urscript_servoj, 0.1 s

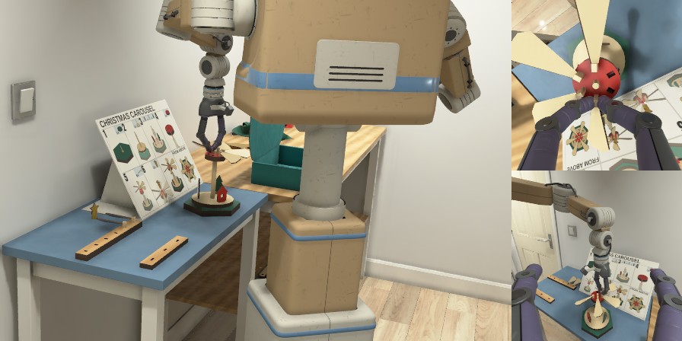R joints 31 38 -14 104 -65 26 139, 400 -113 1252, 12 99 -7, 99 -12 -2, 126, tips 0 -74 146, 0 74 147. L joints 83 9 -106 64 -69 0 81, 458 154 984, 4 -2 -100, -43 90 -4, 0, tips 0 7 145, 0 -8 146. Torso joints 680. Base. Camera -1459 659 1467, 91 -31 -27, -30 -95 7
servoj([0.5426, 0.6590, -0.2394, 1.8122, -1.1339, 0.4462, 2.4311]) # right
rq_move(0) # right
set_thumb([0.000, -0.074, 0.146]) # right
set_index([0.000, 0.074, 0.147]) # right
servoj([1.4548, 0.1600, -1.8473, 1.1085, -1.2124, 0.0000, 1.4108]) # left
rq_move(255) # left
set_thumb([0.000, 0.007, 0.145]) # left
set_index([0.000, -0.008, 0.146]) # left
set_torso([0.680])
set_base([0.000, 0.000, 0.0000])

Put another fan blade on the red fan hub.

set_thumb([0.000, -0.016, 0.131]) # left
set_index([0.000, 0.026, 0.123]) # left
set_base([0.000, 0.000, -0.0005])
